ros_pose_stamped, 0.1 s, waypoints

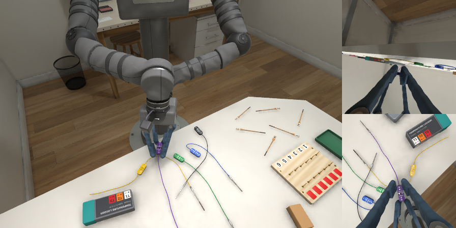R 686 -54 837, 28 -7 -96, -24 -97 1, 14. L 630 -42 818, 90 -19 -39, 21 98 -1, 8. Camera 1042 -61 1381, -69 10 -72, 14 99 -1
right_pose: {position: {x: 0.6864, y: -0.0538, z: 0.8375}, orientation: {x: 0.982, y: -0.118, z: 0.143, w: 0.020}}
right_gripper: {position: 0.0143}
left_pose: {position: {x: 0.6301, y: -0.0422, z: 0.8180}, orientation: {x: 0.082, y: 0.829, z: -0.062, w: 0.549}}
left_gripper: {position: 0.0078}

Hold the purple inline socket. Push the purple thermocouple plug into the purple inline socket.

right_pose: {position: {x: 0.6823, y: -0.0512, z: 0.8373}, orientation: {x: 0.983, y: -0.112, z: 0.141, w: 0.019}}
right_gripper: {position: 0.0000}
left_pose: {position: {x: 0.6353, y: -0.0431, z: 0.8199}, orientation: {x: 0.086, y: 0.829, z: -0.063, w: 0.549}}
left_gripper: {position: 0.0088}
